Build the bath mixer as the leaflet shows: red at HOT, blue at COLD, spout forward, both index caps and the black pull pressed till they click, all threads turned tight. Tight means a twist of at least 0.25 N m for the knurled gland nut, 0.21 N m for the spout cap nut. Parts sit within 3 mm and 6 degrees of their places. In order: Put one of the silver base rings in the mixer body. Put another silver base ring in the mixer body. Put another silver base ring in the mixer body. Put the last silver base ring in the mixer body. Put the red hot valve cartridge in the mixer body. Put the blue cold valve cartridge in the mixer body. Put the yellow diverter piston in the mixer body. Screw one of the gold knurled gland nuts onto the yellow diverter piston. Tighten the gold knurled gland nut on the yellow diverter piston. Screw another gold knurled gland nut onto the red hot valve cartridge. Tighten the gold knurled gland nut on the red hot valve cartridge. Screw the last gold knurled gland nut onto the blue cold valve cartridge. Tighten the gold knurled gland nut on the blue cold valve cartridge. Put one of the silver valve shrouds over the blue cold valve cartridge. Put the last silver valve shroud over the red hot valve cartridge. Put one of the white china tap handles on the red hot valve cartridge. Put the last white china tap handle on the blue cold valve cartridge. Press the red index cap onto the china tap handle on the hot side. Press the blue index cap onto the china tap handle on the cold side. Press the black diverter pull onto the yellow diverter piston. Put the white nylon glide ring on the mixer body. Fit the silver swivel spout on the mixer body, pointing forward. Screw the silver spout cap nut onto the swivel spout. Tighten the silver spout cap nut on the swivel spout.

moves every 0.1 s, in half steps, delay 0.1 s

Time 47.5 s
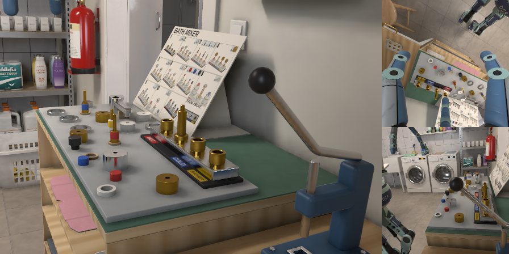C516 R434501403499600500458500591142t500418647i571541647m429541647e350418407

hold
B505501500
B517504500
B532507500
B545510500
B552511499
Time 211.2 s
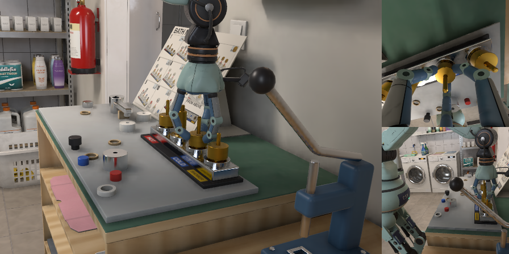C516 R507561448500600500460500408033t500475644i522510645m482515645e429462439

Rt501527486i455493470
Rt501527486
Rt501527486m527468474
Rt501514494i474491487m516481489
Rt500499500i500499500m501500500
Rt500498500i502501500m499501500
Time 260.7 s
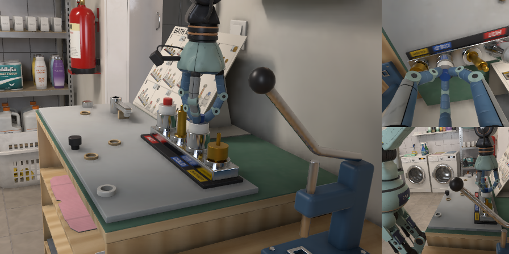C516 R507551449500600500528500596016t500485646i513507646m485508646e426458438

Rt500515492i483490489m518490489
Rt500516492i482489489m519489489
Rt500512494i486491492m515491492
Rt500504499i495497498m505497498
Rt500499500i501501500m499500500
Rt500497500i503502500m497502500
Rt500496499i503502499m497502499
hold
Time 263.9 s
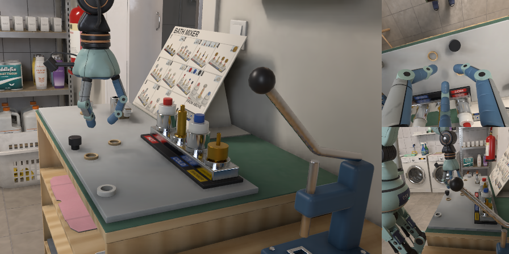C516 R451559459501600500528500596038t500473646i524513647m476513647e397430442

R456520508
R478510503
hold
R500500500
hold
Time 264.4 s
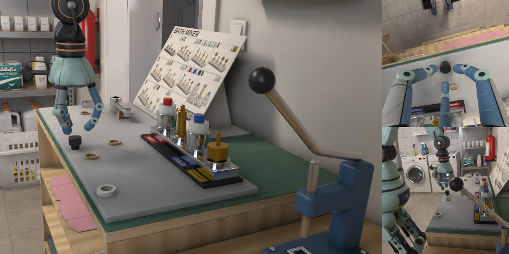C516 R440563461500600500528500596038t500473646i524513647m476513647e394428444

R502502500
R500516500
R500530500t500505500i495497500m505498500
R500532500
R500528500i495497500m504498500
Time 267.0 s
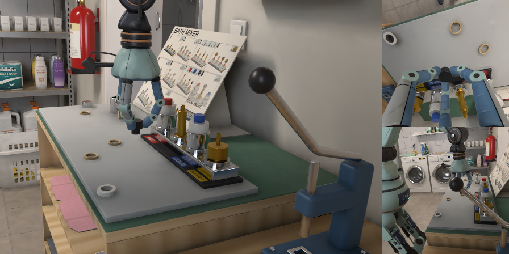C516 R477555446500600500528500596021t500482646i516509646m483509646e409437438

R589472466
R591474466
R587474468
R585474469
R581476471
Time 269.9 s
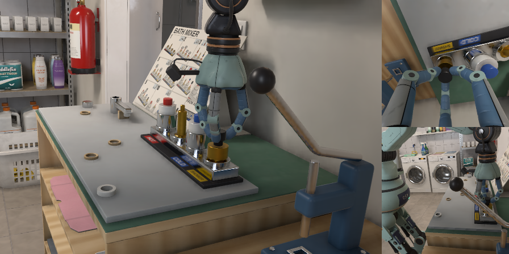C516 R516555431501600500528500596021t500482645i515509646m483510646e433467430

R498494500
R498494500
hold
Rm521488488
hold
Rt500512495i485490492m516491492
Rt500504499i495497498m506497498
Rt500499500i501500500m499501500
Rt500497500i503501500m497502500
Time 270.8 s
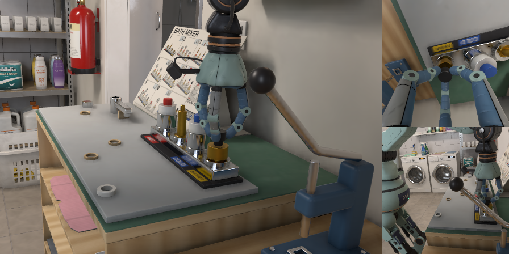C516 R516554431500600500528500596023t500481646i516509647m482510647e432467430

Rt500497499i503501499
hold
hold
Ri501501500
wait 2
R500476500
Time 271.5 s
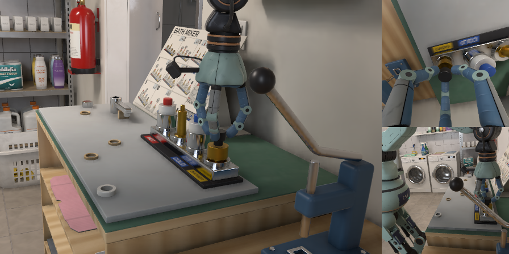C516 R516554431500600500528500596030t500478645i519511646m479512647e432467430

R500454500t500495501i506503501m496503500
R492458496t500494501i506504501m495503500
R482478491t500494501
R465490481
R455496476
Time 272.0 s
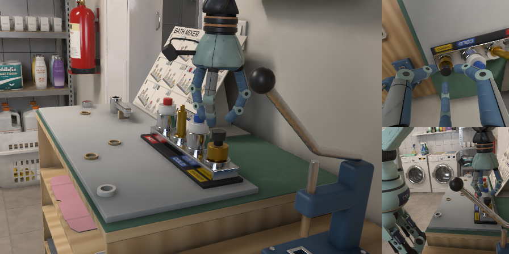C516 R513546430500600500528500596041t500472646i525514647m475515647e430462430

R457500480
R463506483
R455520478
R443532470
R429540465
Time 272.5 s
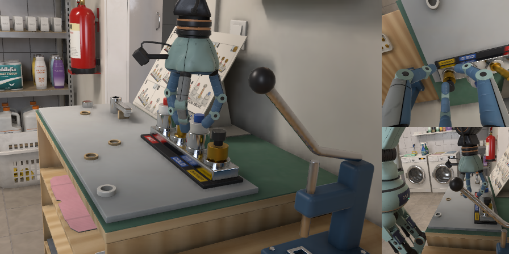C516 R501549424500600500528500596043t500471646i525515647m474515647e422450427

R422544463
R422544461
R420546459
R422544461
R427542465
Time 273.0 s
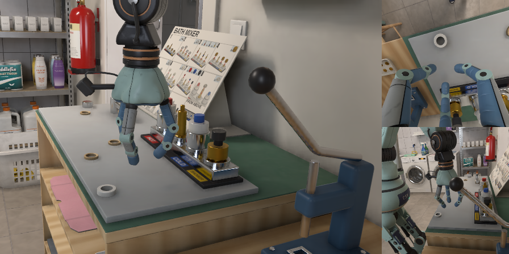C516 R479561414501600500528499596043t500471646i525515647m474515647e415442424

R439536470
R459528480
R482514491
hold
hold
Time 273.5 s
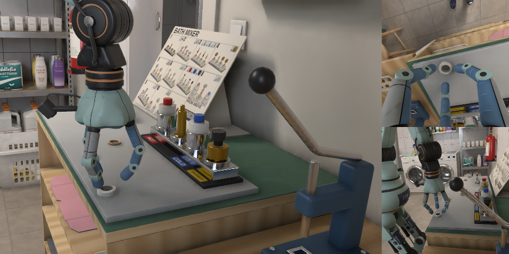C516 R468568408501600500528499596043t500471646i525515647m474515647e412439421

R500514502
R500528500t500505500i495497500m504497500
R500528500
R500522500t500505500i495497500m504497500
R498512500t500505500i495497500m505498500
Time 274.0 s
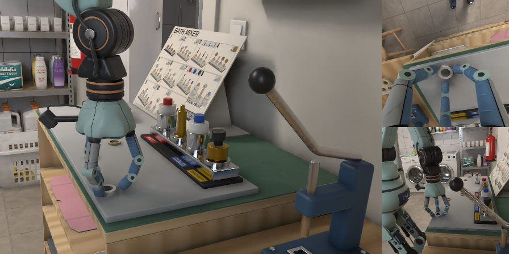C516 R468573408500600500529500596034t500475646i521512647m477513647e415442420

R500504500t500505500i495497500m505498500
Rt500505500m505498500
Rt500502499i496497498m504497498
Rt500506497i490494495m509494495
Rt500510495i485491492m513491493
Rm513492493
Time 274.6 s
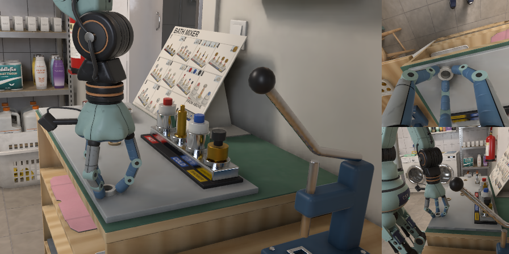C516 R468573408500600501529499596028t500478647i519511647m481511647e416442420

hold
Ri487493494
hold
R502498502
R506478512500498500500
R515454525
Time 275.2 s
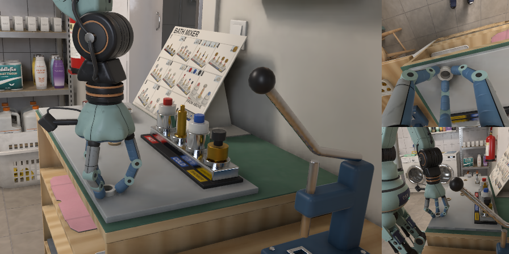C516 R468573408500600500529500596027t500479646i518511646m481511646e415442420

R528446553500494500500
R539452576500492500500
R546456588500490500500
R548456590500490500500
R546458588500490500500
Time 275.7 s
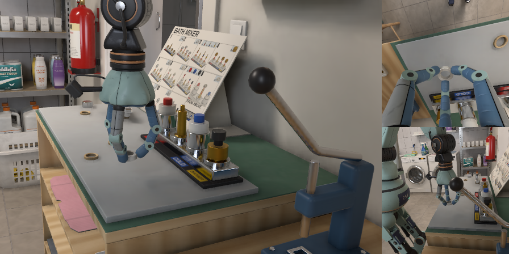C516 R476561424500600500523500597027t500479646i518511646m481511646e412439428

R546458590502492500500
R546456590502492500500
R546456588500490500500
R546458586500490500500
R543462582502492500500
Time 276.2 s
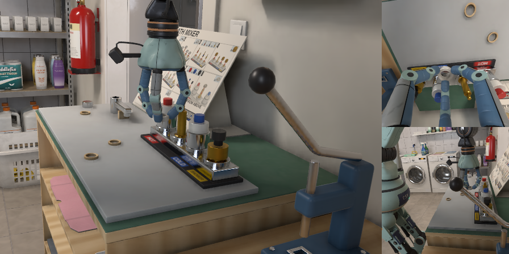C516 R489549448500600499514501599027t500479646i518511646m481511646e414443438

R533474563502494500500
R522488545
R517502533502496500500
R515510527
R509510516500498498500
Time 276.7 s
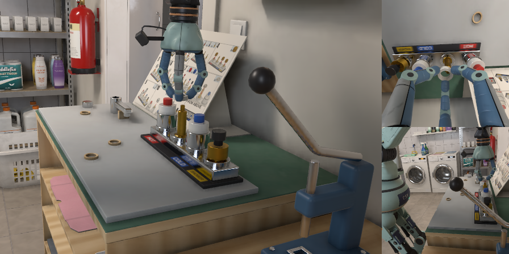C516 R497543464499600500509500600027t500479646i518511646m481511646e419450445

hold
hold
hold
R500508500498500502500
R500514500496500502500
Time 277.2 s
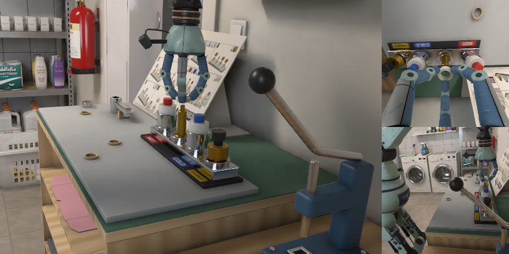C516 R498544466500600500508500600027t500479646i518511646m481511646e420451446

R500522500496500500500
R500526500
R500522500
R500516500
R500518500
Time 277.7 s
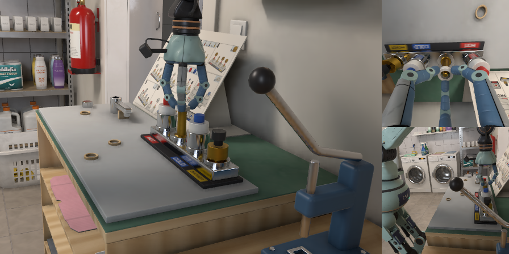C516 R498550466500600497508503600027t500479646i518511646m481511646e421454447

R500518500
R500512500
hold
hold
hold
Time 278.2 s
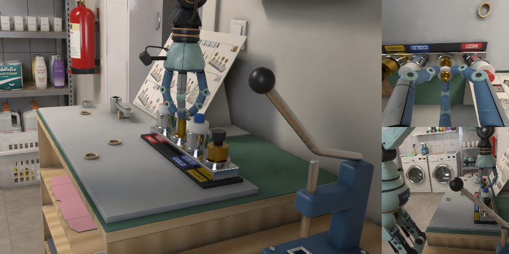C516 R498553466500600497508503600027t500479646i518511646m481511646e422455447

R500514500
R500530500
R500538500t500510495m512494494
R500538500
R500532500
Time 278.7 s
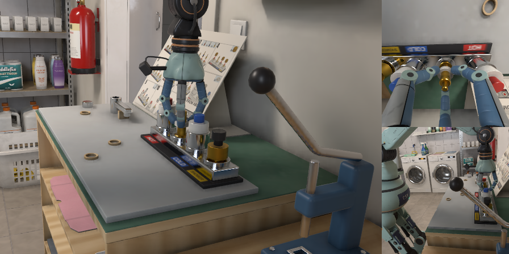C516 R498560466499600497508503600027t500479646i518511646m481511646e424457447

R500526500
R500516500
R500506500
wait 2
Rt500505498i493496497m506496497
Rt500500501i499500500m501500500
Rt500498500i502501500m498501500
Rt500497500i503502500m497502500
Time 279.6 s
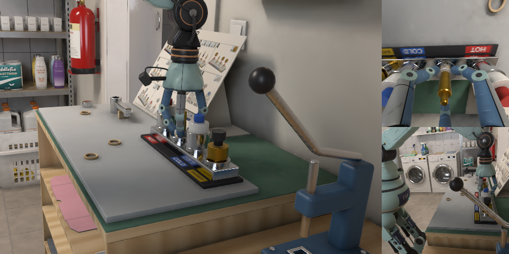C516 R498564466500600498508502600029t500478647i519511646m480511646e425460448

hold
hold
Ri502501501
Ri503501501
Ri503502501m498501501
hold
Ri504502502m498502501
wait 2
R500474500
R500442502
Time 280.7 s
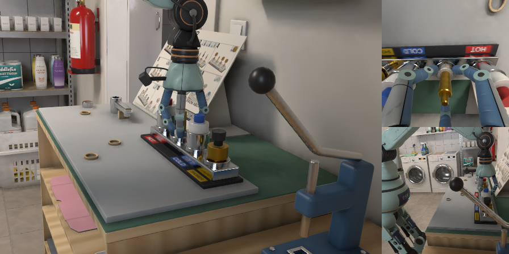C516 R498564466499600498508502600035t500475646i522513646m477513646e425460448

R498418502t500499500i502501500m499500500
R496414504t500496500i502501499m498501500
R490432512500502502500
R485462523500506502500
R477484537500508500500t500498500
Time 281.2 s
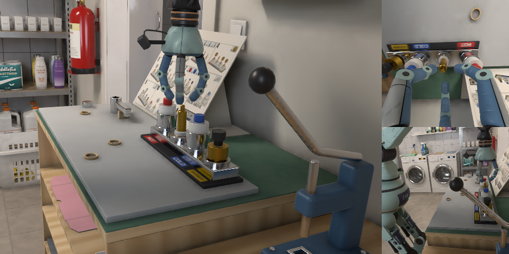C516 R497544468499600498509502600041t500472646i525514646m475515646e420451447

R468494549500508500500
R457500566500510500500
R449504578500514500500
R443510584502516500500
R443514584502516500500
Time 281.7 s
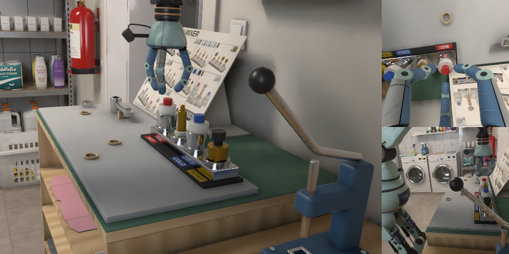C516 R486544485500600497519503598043t500470646i525514646m475515646e414447453

R441518586502516502500
R443522586502514502500
R445522584502514500500
R445522584502516500500
R443522584502516500500
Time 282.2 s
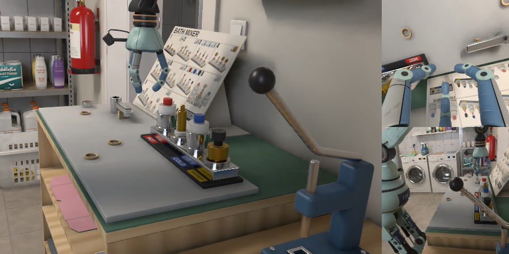C516 R471549508500600499534501594043t500470646i525514646m475515646e408447464

R443520584502514500500
R443520586502514500500
R445522584502514500500
R445522582502514500500
R447520578502514500500
